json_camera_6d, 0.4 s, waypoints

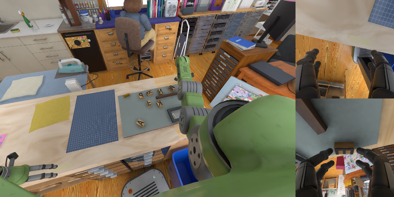R 344 -94 916, 45 59 67, 8 -78 62, 59, tips 18 -37 146, 18 38 146, -18 38 147, -18 -37 146. L -499 360 493, 0 62 78, 90 -34 27, 126, tips 18 74 147, 18 -74 147, -18 -74 147, -18 74 147. Base. Head -26 51. Camera 700, 0 -62 -78
{"right": {"position": [0.344, -0.094, 0.916], "rotation": [-0.889, 0.224, 0.400, 0.085, -0.778, 0.623], "gripper": 0.059, "thumb": [0.018, -0.037, 0.146], "index": [0.018, 0.038, 0.146], "middle": [-0.018, 0.038, 0.147], "ring": [-0.018, -0.037, 0.146]}, "left": {"position": [-0.499, 0.360, 0.493], "rotation": [-0.436, -0.703, 0.562, 0.900, -0.341, 0.272], "gripper": 0.126, "thumb": [0.018, 0.074, 0.147], "index": [0.018, -0.074, 0.147], "middle": [-0.018, -0.074, 0.147], "ring": [-0.018, 0.074, 0.147]}, "base": [0.000, 0.000, 0.000], "head": [-0.451, 0.896]}

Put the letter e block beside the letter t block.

{"right": {"position": [0.345, -0.092, 0.917], "rotation": [-0.889, 0.224, 0.400, 0.083, -0.780, 0.621], "gripper": 0.056, "thumb": [0.018, -0.035, 0.146], "index": [0.018, 0.035, 0.146], "middle": [-0.018, 0.035, 0.146], "ring": [-0.018, -0.034, 0.146]}, "left": {"position": [-0.499, 0.360, 0.493], "rotation": [-0.436, -0.703, 0.562, 0.900, -0.341, 0.272], "gripper": 0.126, "thumb": [0.018, 0.074, 0.147], "index": [0.018, -0.074, 0.147], "middle": [-0.018, -0.074, 0.147], "ring": [-0.018, 0.074, 0.147]}, "base": [0.000, 0.000, 0.000], "head": [-0.451, 0.896]}
